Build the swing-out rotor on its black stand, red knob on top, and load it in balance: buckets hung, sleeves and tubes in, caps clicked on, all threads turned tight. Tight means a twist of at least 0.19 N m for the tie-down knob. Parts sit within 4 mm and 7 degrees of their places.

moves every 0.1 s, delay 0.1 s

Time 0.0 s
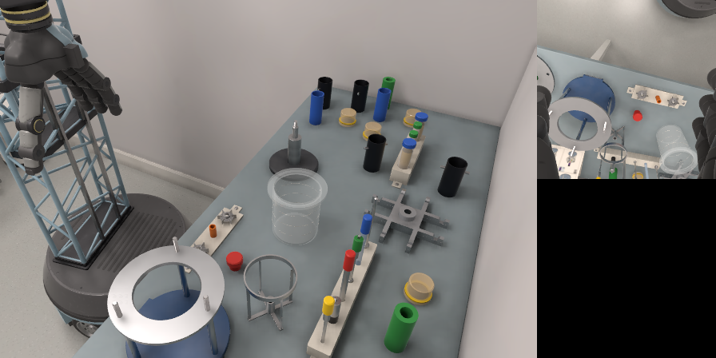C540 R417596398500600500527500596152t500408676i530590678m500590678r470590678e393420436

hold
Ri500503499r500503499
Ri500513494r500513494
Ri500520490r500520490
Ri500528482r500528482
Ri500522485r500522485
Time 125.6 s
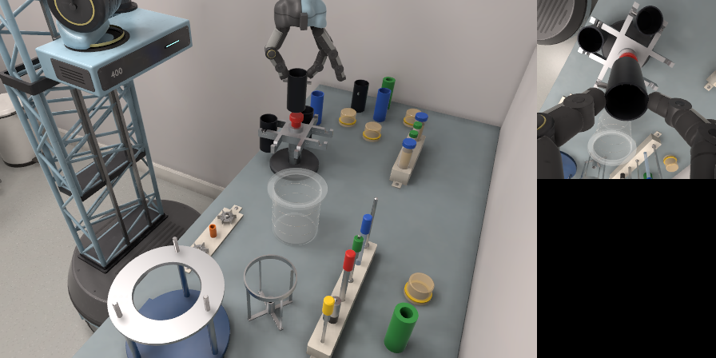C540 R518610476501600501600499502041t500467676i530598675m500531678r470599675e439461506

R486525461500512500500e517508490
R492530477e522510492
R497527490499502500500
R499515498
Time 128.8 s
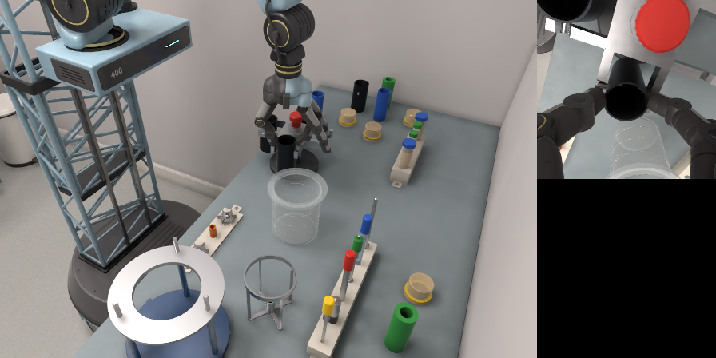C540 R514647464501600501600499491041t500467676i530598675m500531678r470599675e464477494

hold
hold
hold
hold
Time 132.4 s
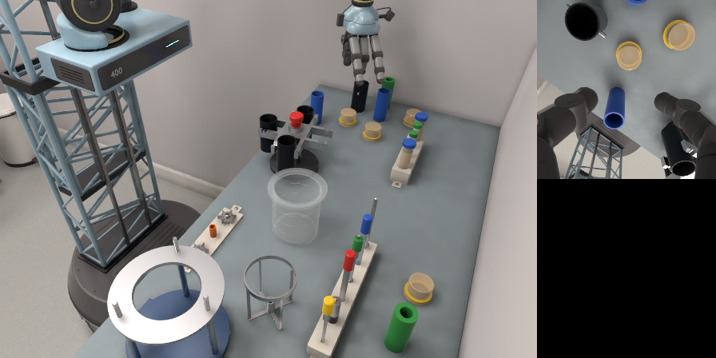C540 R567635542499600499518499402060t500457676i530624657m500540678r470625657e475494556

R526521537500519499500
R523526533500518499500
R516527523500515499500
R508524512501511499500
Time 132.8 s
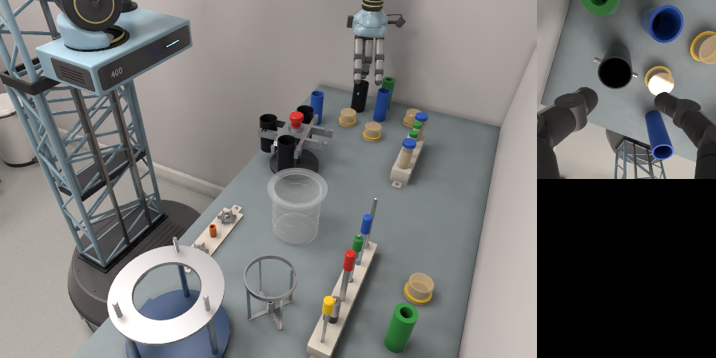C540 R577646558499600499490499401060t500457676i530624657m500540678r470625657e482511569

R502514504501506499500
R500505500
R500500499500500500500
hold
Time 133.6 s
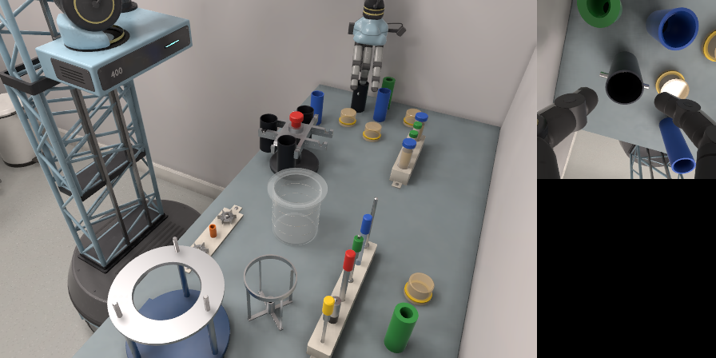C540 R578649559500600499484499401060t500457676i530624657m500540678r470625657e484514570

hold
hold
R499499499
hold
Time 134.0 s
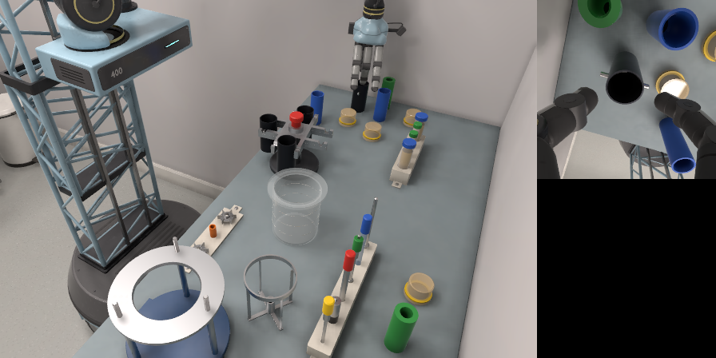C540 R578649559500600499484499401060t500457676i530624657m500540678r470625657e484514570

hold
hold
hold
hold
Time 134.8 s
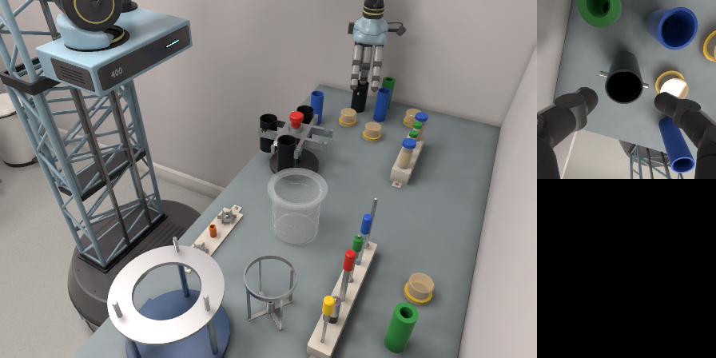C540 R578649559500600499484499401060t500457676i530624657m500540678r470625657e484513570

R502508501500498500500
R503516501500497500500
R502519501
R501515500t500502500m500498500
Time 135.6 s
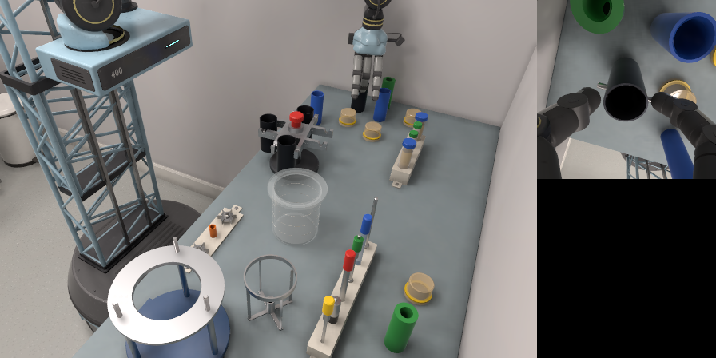C540 R579657559499600499487499401051t500461676i530624657m500536678r470625657e487518570

Rt500506500m500495500
Rt500506500m500495500
Rt500501500m500495500
Rt500503499i500499501m500495499r500499501
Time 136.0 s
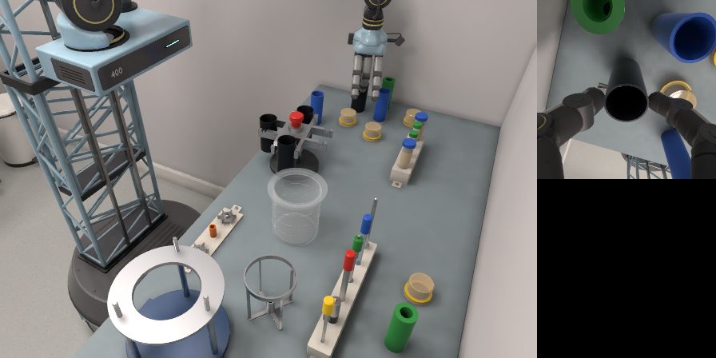C540 R579657559500600499487499401044t500466676i530624657m500533678r470625657e487518570

R500499499500499500500t500507498i500494505m500489497r500495504
Rt500511497i500493506m500485495r500493506
Ri500492506r500493506
Rt500511497i500492506m500485496r500492506
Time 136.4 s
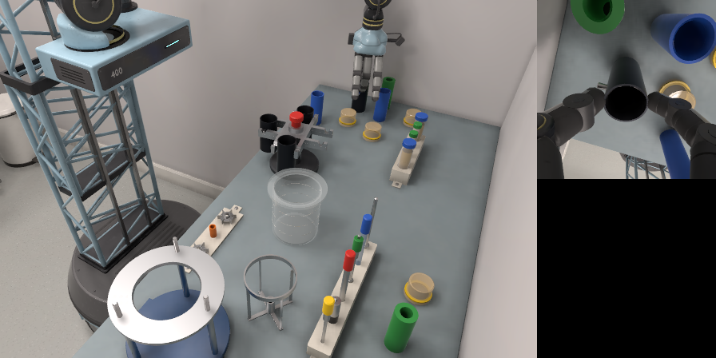C540 R579657559500600499488499401041t500466676i530619661m500531678r470620661e487518569

Ri500492506r500492506
R500498500i500492505r500492506
R499487498i500492505r500492505
R497474495i500492505r500492505e490484499
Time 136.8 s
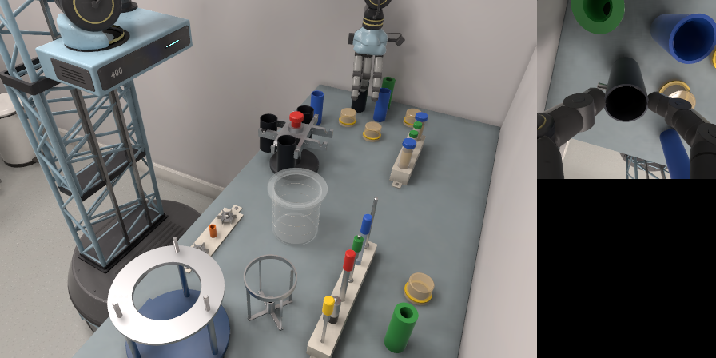C540 R579657559499600499488499401041t500467676i530610668m500531678r470611668e487518569

R491465482i500492505r500493504e486474494
R483465468i500492505r500493504e485469487
R480469456i500492504r500494503e486467480
R478475452500499500500e488470478
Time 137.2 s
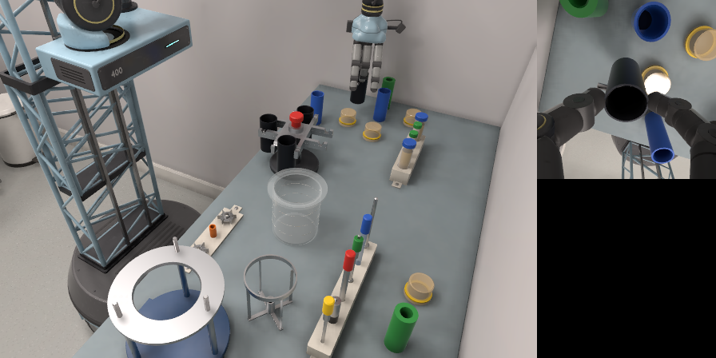C540 R575643550500600499488499401041t500467676i530600674m500531678r470602673e482509567

R477479452i500496502r500496502
R476481452i500497501r500496502
R476481451
R476481451500499501500
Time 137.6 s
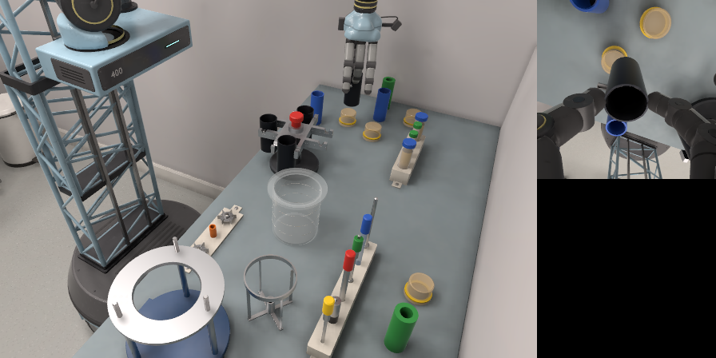C540 R565635530501600499489500401041t500467676i530595676m500531678r470597676e477496557

R477481451
R477482452
R477482452499499501500e489483480
R477481451e489484481
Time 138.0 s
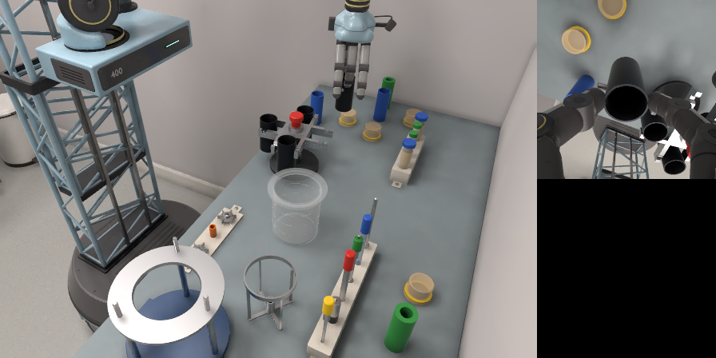C540 R555628510500600500490500401041t500467676i530594676m500531678r470596676e472487546

R477481452
R477482451
R476486451
R477491452
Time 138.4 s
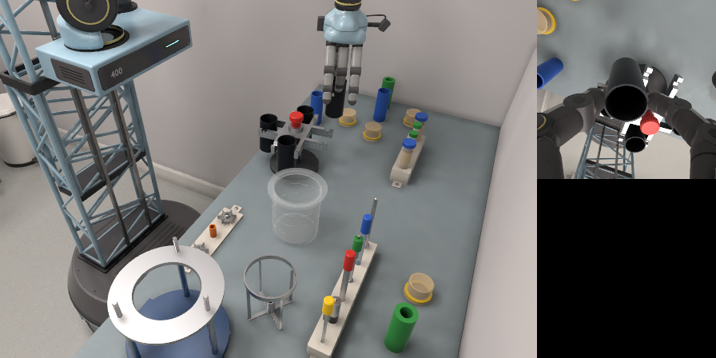C540 R546620490500600499491499400041t500467676i530594676m500531678r470596676e467480537

R482501462500499501500
R488510475
R495511489
R499505497499500500500
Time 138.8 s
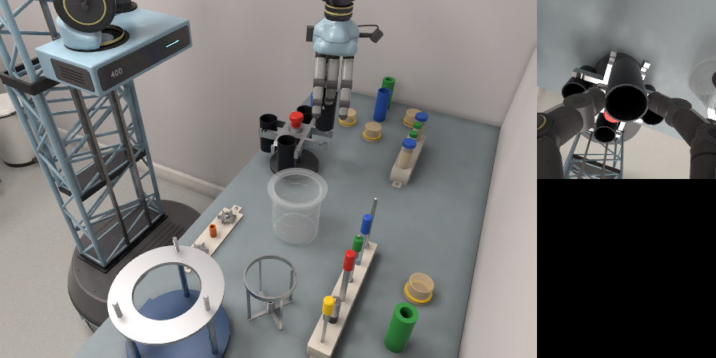C540 R539622476499600499492499400041t500467676i530594676m500531678r470596676e466478528

hold
hold
hold
hold
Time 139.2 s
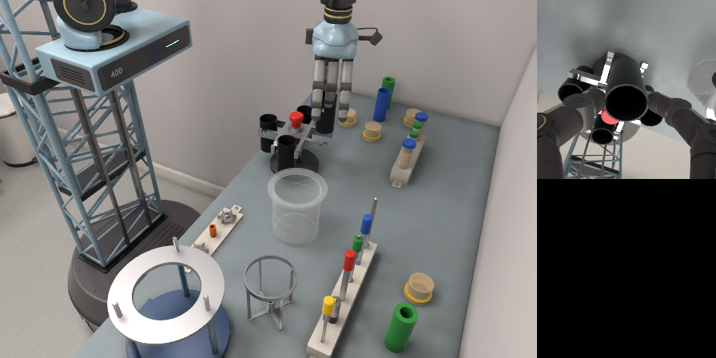C540 R539622476499600499492499400041t500467676i530594676m500531678r470596676e467478528

hold
hold
hold
hold
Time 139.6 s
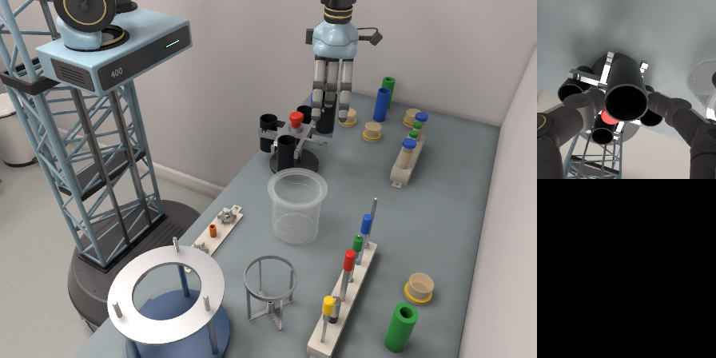C540 R539622476499600499491499400041t500467676i530594676m500531678r470596676e467478528

hold
hold
hold
hold
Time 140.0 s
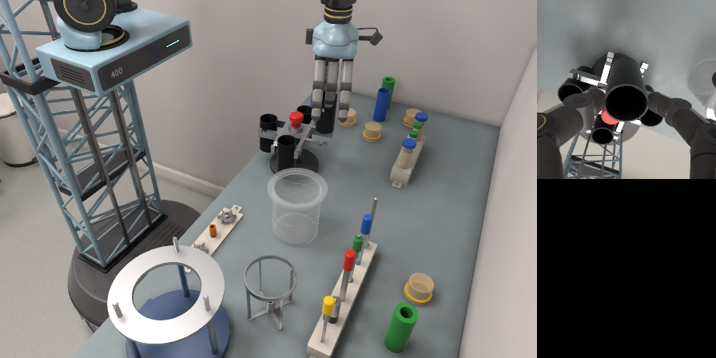C540 R539622476499600499491499400041t500467676i530594676m500531678r470596676e467478528

R501508500500500501500
R502516499500500502500
R503521499
R501522499
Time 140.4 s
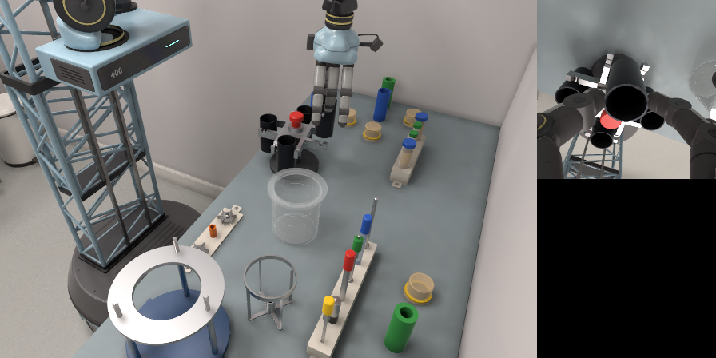C540 R539627476497600499492498400041t500467676i530594676m500531678r470596676e470480528

R499529500e517515501
R499536500e520519501
R501534500e518517498
R500526499e514512496
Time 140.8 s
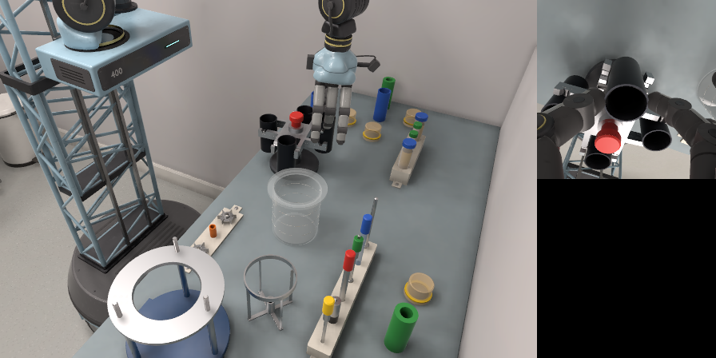C540 R540640476497600499492498400041t500467676i530594676m500531678r470596676e477487528

R499518500e510508497
R499513500e507506498
R500507500e503504499
Re500501499
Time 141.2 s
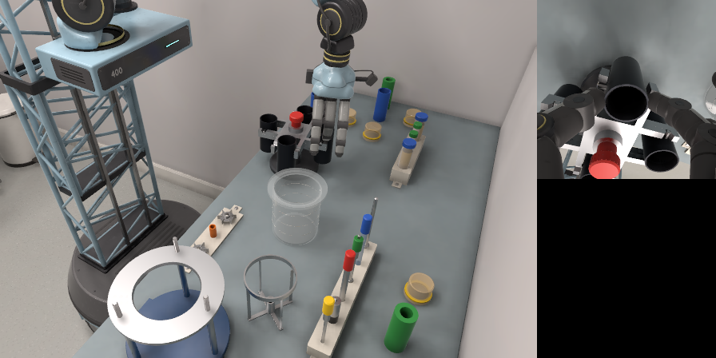C540 R540647476497600499492498400041t500467676i530594676m500531678r470596676e482492527

R500499500
hold
hold
hold
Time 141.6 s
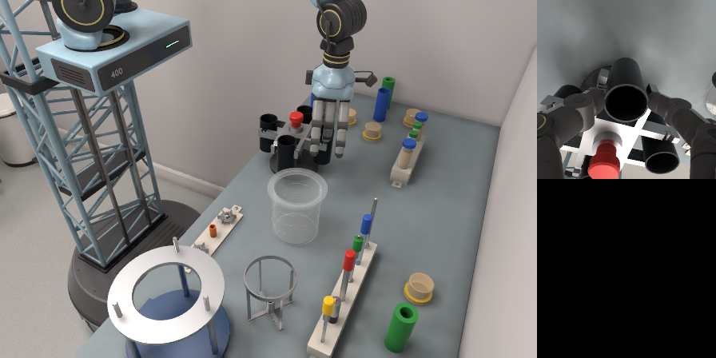C540 R540647476497600499491498400041t500467676i530594676m500531678r470596676e482492527

hold
hold
hold
hold
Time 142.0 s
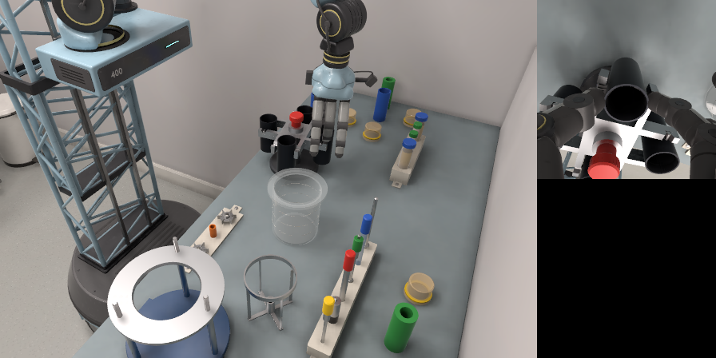C540 R540647476497600499492498400041t500467676i530594676m500531678r470596676e482492527

hold
hold
hold
hold
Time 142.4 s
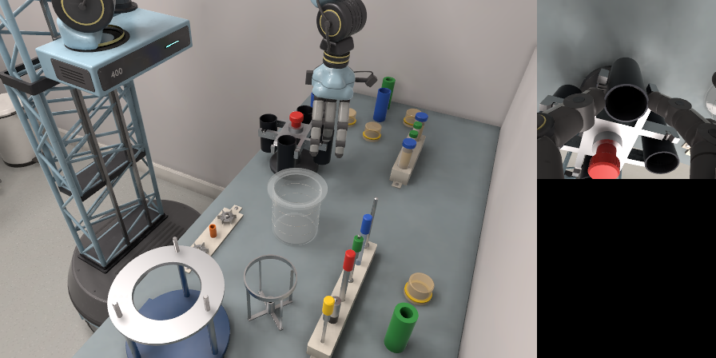C540 R540647476497600499492498400041t500467676i530594676m500531678r470596676e482492527

hold
hold
hold
hold
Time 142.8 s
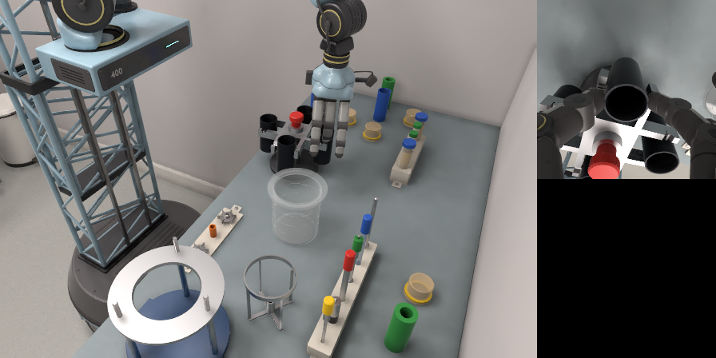C540 R540647476497600499492498400041t500467676i530594676m500531678r470596676e482492527

hold
hold
hold
hold
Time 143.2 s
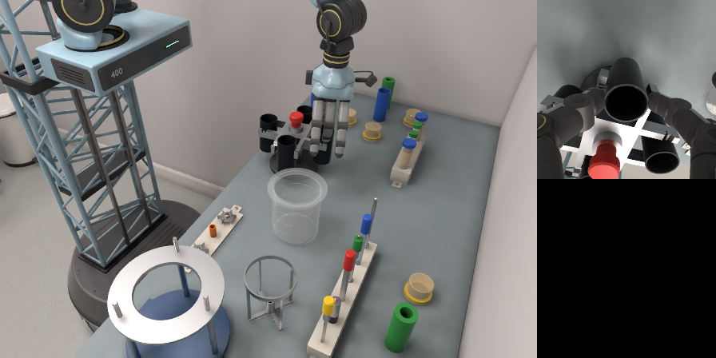C540 R540647476497600499492498400041t500467676i530594676m500531678r470596676e482492527

hold
hold
hold
hold
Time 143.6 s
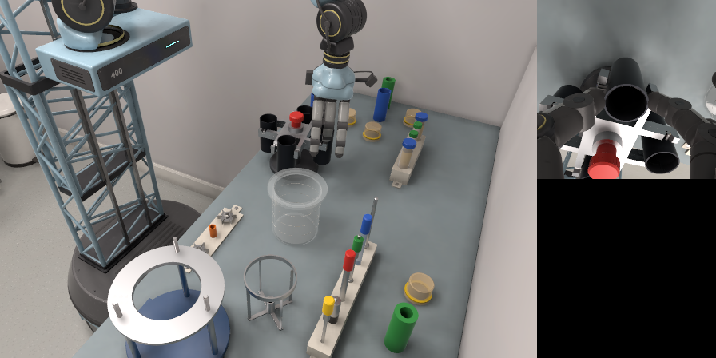C540 R540647476497600499492498400041t500467676i530594676m500531678r470596676e482492527

hold
hold
hold
hold
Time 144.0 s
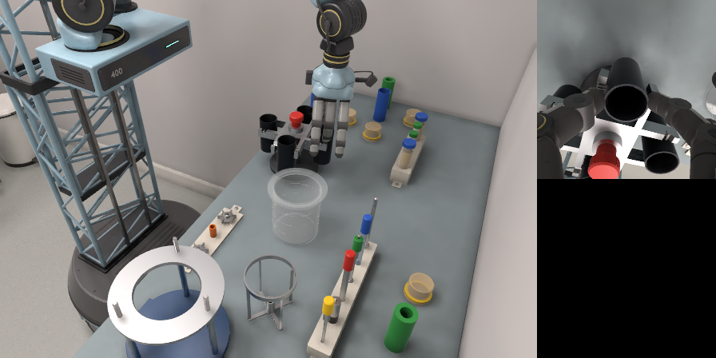C540 R540647476497600499492498400041t500467676i530594676m500531678r470596676e482492527

hold
hold
hold
hold
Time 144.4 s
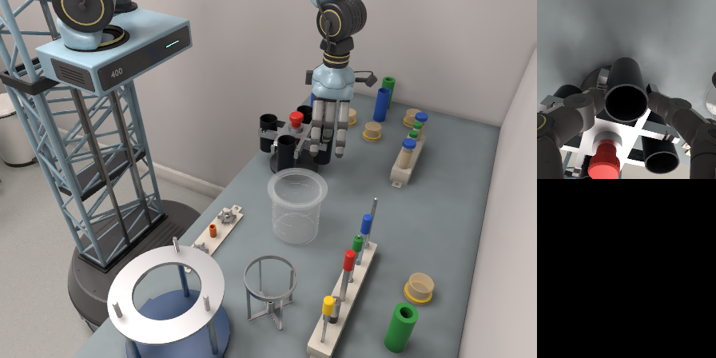C540 R540647476497600499492498400041t500467676i530594676m500531678r470596676e482492527

hold
hold
hold
hold
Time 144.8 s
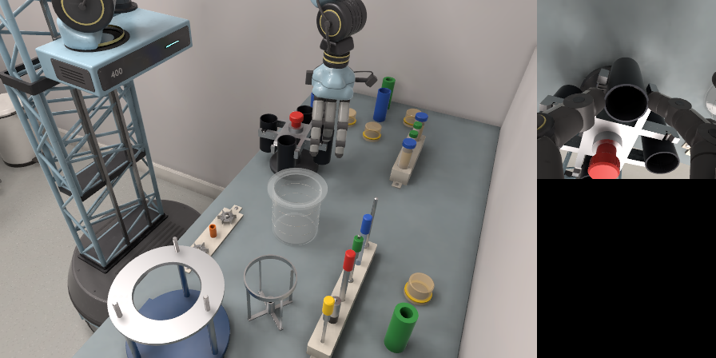C540 R540647476497600499492498400041t500467676i530594676m500531678r470596676e482492527

hold
hold
hold
hold
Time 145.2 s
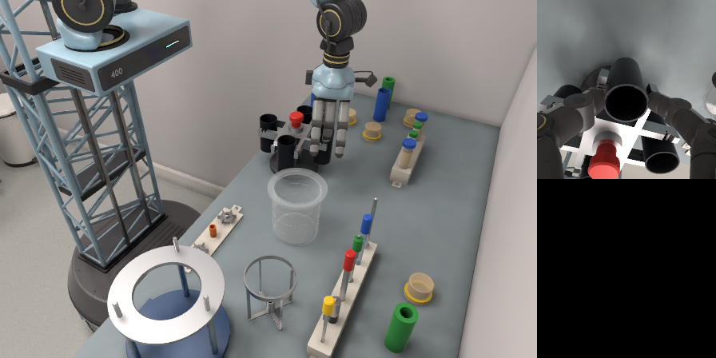C540 R540647476497600499492498400041t500467676i530594676m500531678r470596676e482492527

hold
hold
hold
hold
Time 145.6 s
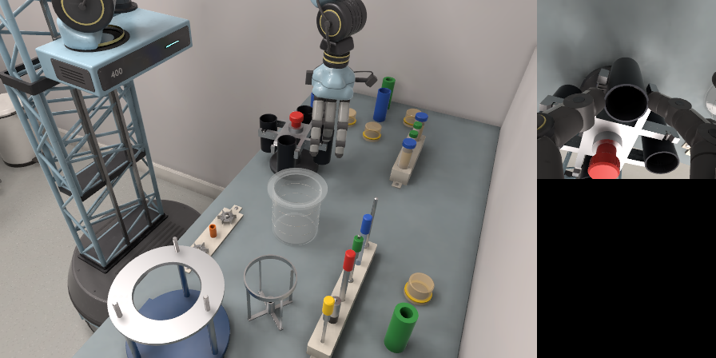C540 R540647476497600499492498400041t500467676i530594676m500531678r470596676e482492527

hold
hold
hold
hold
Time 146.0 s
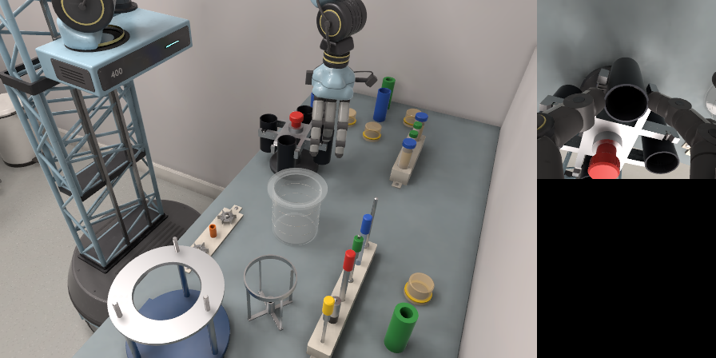C540 R540647476497600499492498400041t500467676i530594676m500531678r470596676e482492527

hold
hold
hold
hold
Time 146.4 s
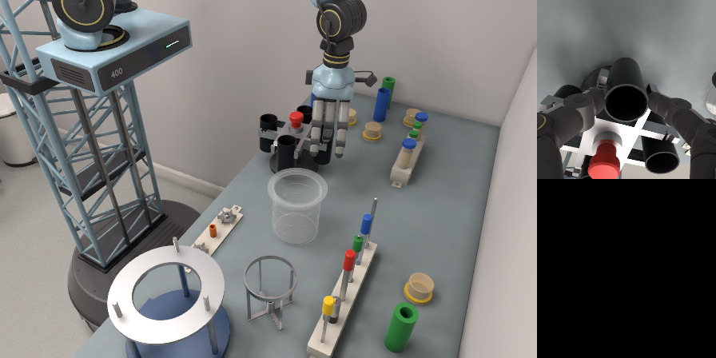C540 R540647476497600499492498400041t500467676i530594676m500531678r470596676e482492527

hold
hold
hold
hold
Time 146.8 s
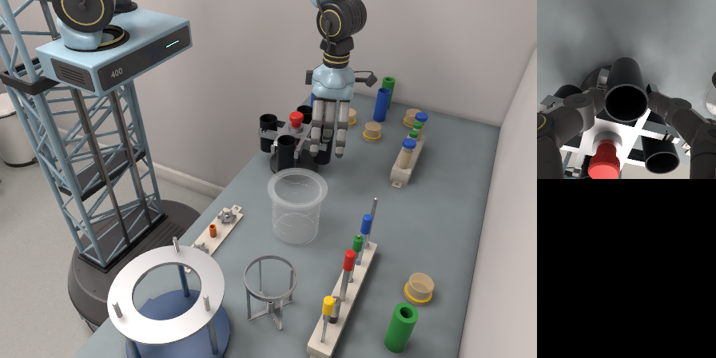C540 R540647476497600499492498400041t500467676i530594676m500531678r470596676e482492527

hold
hold
Rt500510498m500484495r500499500
hold
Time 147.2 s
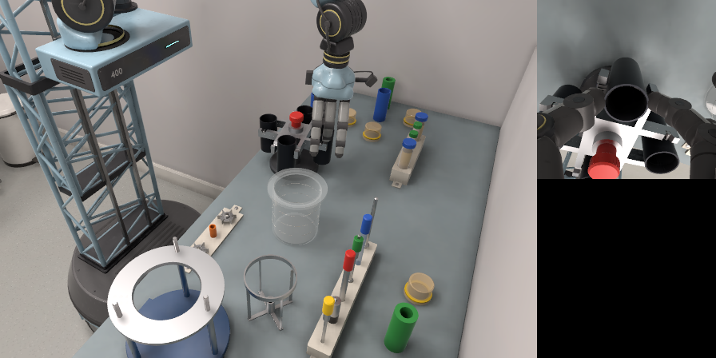C540 R540647476497600499492498400041t500467676i530594676m500531678r470596676e482492527

hold
R500500500t500507498m500489497
Rt500502499m500497499
Rt500499500m500501500
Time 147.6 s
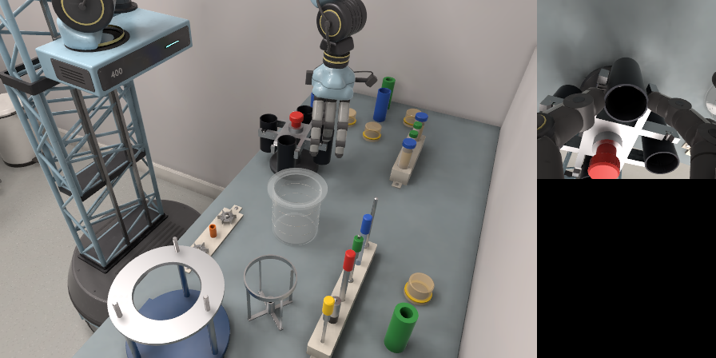C540 R540647476497600499492498400041t500466676i530594676m500531678r470595676e482492527

hold
Rt500499500m500501500
R500498500t500499500
R500486501499498500500t500496500m500503500
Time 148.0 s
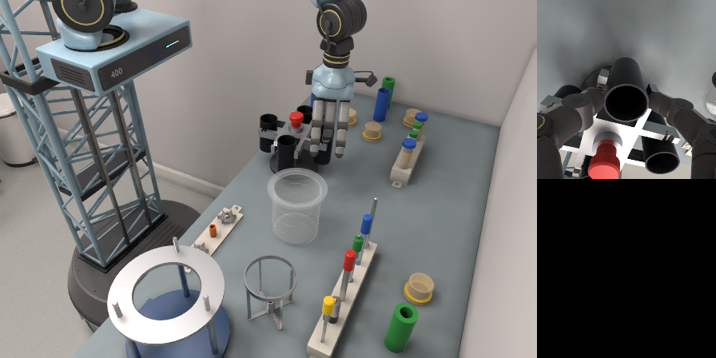C540 R540647476497600499491498400045t500465676i530594676m500533678r470595676e482491527

R502474504499495500500t500498500i500504498m500502500r500504498
R511469515500489500500t500497500i500509496m500503500r500509496
R522473527501484500500i500519490r500516491
R530483536500481500500i500520488r500516490
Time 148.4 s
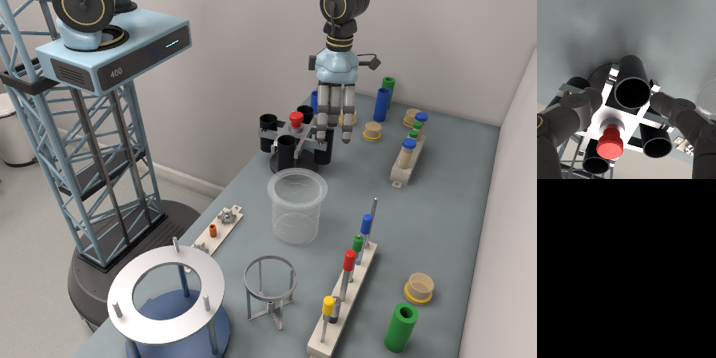C540 R543637480498600498502498400050t500462676i530600674m500536678r470601674e477487529

R532490541500480500500i500516489r500516489
R532495542501481500500i500512490r500513490
R533498541501481500500i500509493r500510493
R532501541501481499500r500507495
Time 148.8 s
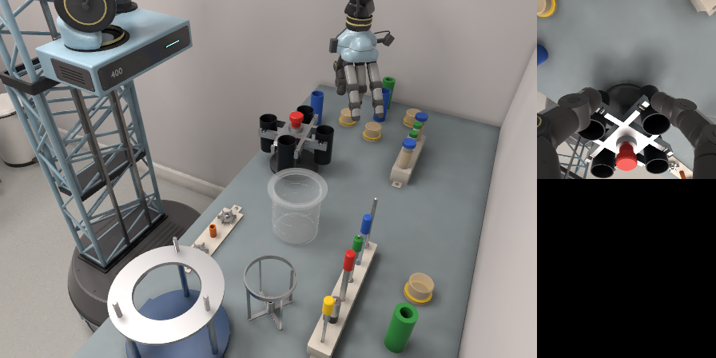C540 R556633496498600498529498404052t500461676i530620661m500536678r470619661e477488534

R532502542501481499500r500504497
R533502541501481499500e511514513
R533503541501481499500
R532505542501481499500
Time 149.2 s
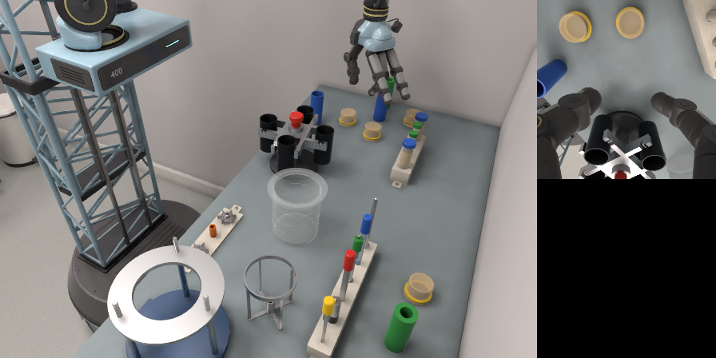C540 R570634513499600498555499416052t500461676i530624657m500536678r470625657e481493538

R532507541501481499500i500500499
R532508540501481499500
R532511540501481499500i500501499
R530515539501482500500i500505496
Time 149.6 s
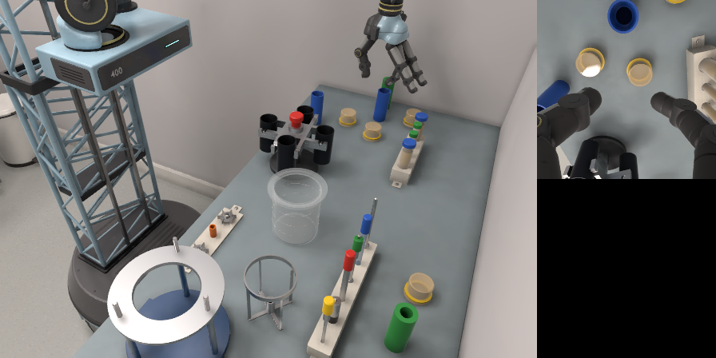C540 R583637530500600499575499434052t500461676i530621660m500536678r470625657e487501542

R528519534501482500500i500505496
R520523524501485499500i500503497
R512522514501489499500
R504513505
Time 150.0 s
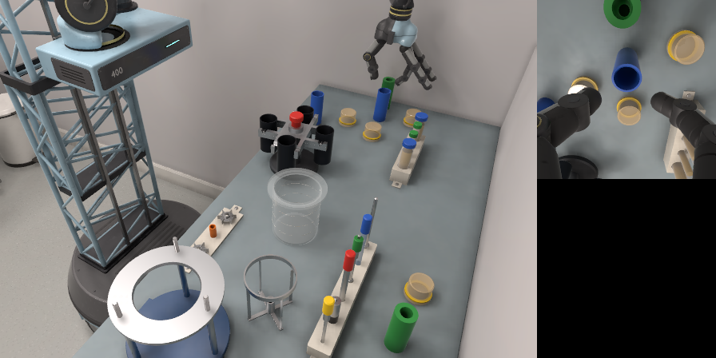C540 R593645543500600499589500454052t500461676i530624658m500536678r470625657e495513545

R501505502500498499500i500503497
hold
hold
hold
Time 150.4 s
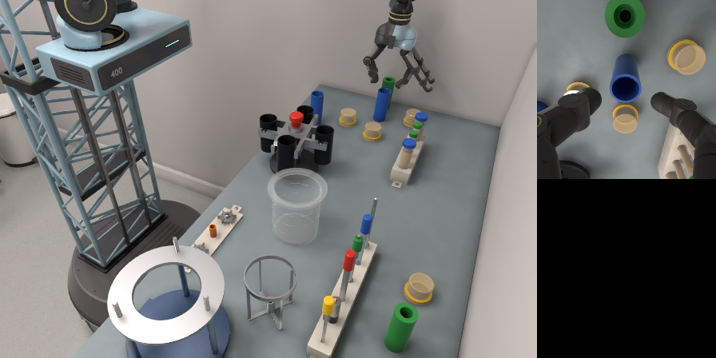C540 R594648544500600499590499457052t500461676i530622659m500536678r470625657e496515545

hold
hold
hold
hold
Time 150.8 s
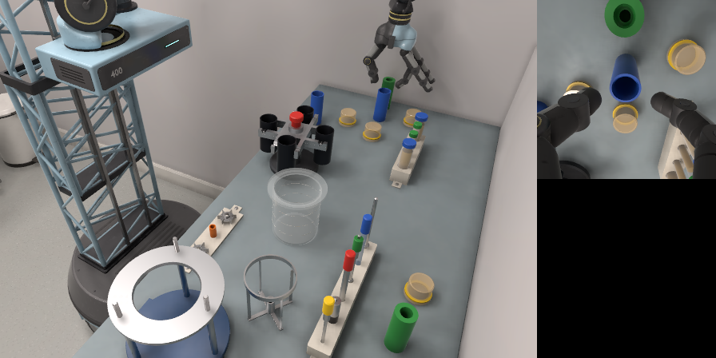C540 R594648544501600499590499457052t500461676i530623659m500536678r470625657e496515545

hold
hold
hold
R500507500
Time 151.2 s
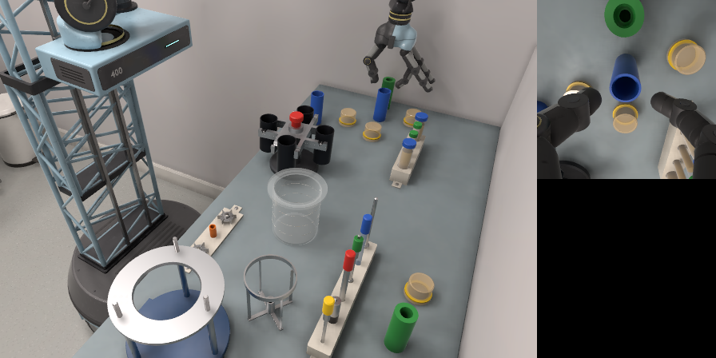C540 R594648544501600499590499457052t500461676i530623659m500536678r470625657e496515545

R500515501
R500519501
R500517500t500502500i500502498m500498500e504510503
R500511499t500505500m500495500e502507503
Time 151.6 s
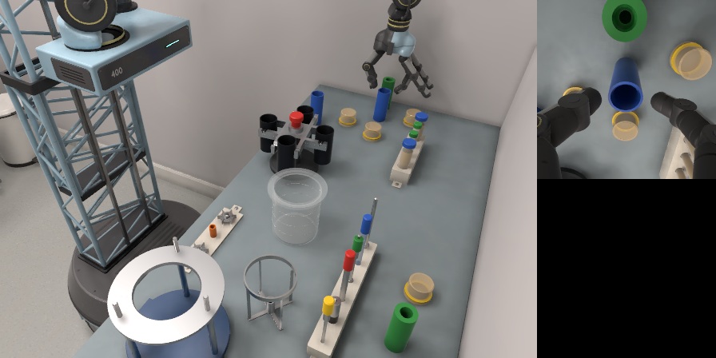C540 R594654544500600499590499457052t500461676i530623659m500536678r470625657e498519546

R500505500
Rt500505500m500495500
R499500500t500505500m500495500
Rt500505500m500495500
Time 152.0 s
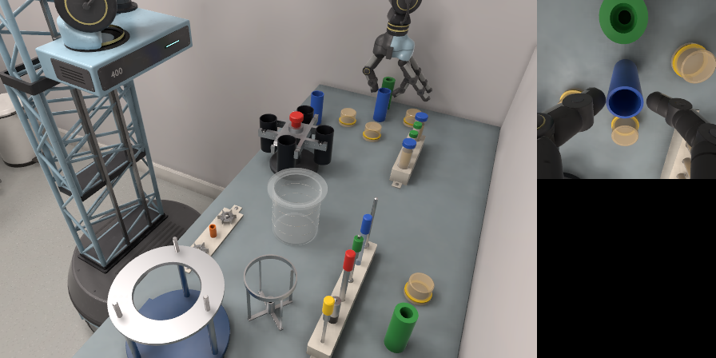C540 R594656544501600499590499457042t500466676i530622660m500531678r470625657e498520546

Rt500505500m500495500
Rt500501500m500499500
Rt500504499i500502498m500493498r500499501
Rt500507498i500498502m500487496r500495505
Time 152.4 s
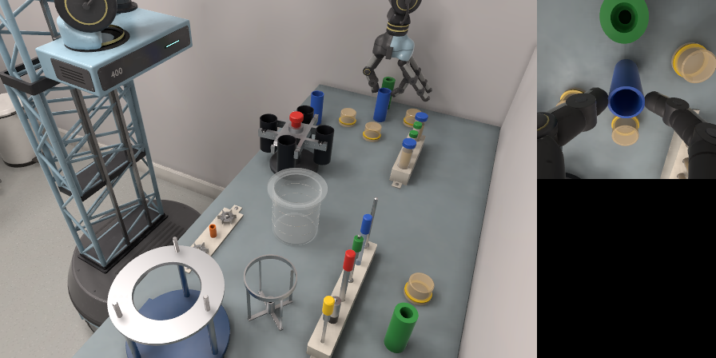C540 R594656544501600499590499457037t500469676i530622660m500529678r470625657e498520546

Rt500509497i500494505m500485495r500491508
Rt500509497i500492506r500491507
Rt500511497i500491507m500485496r500492506
R500498500t500510497i500493505r500492506
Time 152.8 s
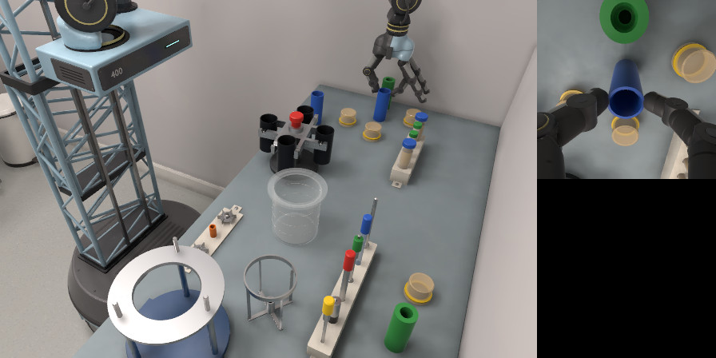C540 R594656544501600499590499457034t500470676i530614666m500527678r470615665e498520546

R498487498i500493505r500492505
R494474496i500496502r500492505
R483465489500499500500
R470464481500498500500i500498501r500493504
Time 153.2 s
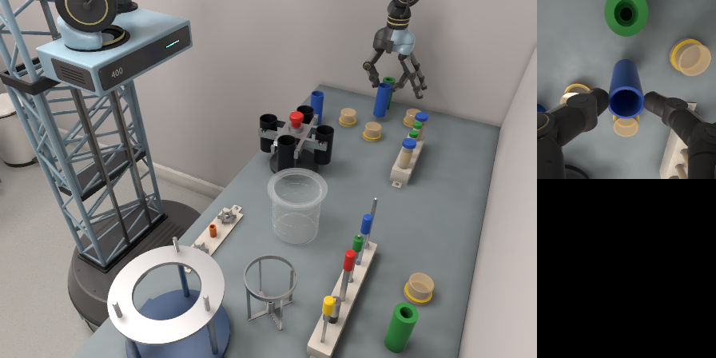C540 R591647542501600499591499457034t500470676i530607671m500527678r470606671e494513545

R463467475i500494503r500493504
R459469473500498500500
R458473472
R458474471500498501500i500495503r500498501
